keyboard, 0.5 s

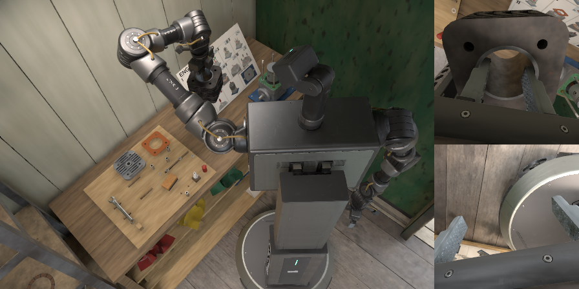R 508 1795 643, 0 100 0, -27 0 -96, 110. L -154 1112 1000, 1 100 0, 52 -1 85, 41. Base. Camera 2332, -8 85 52, 100 9 0

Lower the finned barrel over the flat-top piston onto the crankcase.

L> z29 B 0 0 -2.7
